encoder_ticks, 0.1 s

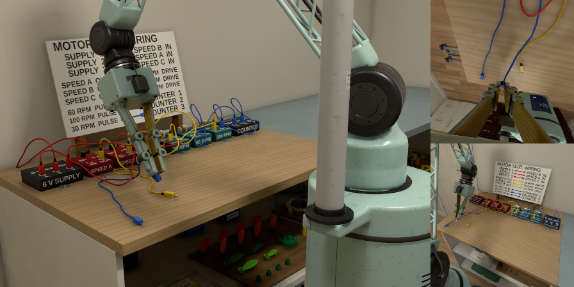R joints -23 33 122 19 55 8, 432 268 102, -53 7 -85, -3 -100 -7, 12. Torso joints 47. Camera -522 988 489, 69 -67 -27, -70 -71 -2
1791,2422,3438,2269,2674,2134,12,47

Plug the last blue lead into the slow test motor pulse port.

1820,2367,3469,2214,2585,2147,0,47
